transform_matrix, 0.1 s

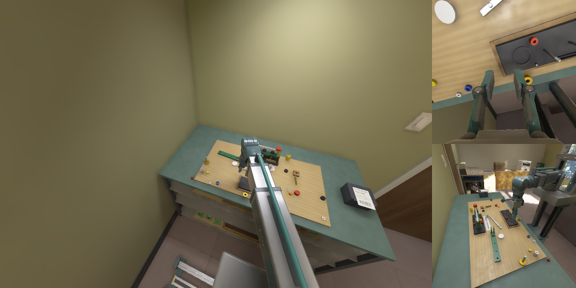R 576 238 125, 0 -1 -100, -26 -96 1, 33. Base. Camera 32 200 844, 68 27 -69, 37 -93 0
matrix: 0.965 -0.262 0.004 0.576 -0.262 -0.965 -0.010 0.238 0.007 0.009 -1.000 0.125; gripper: 0.033
base: 0.000 0.000 0.000

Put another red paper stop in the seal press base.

matrix: 0.864 -0.503 -0.001 0.555 -0.503 -0.864 -0.002 0.308 0.001 0.002 -1.000 0.115
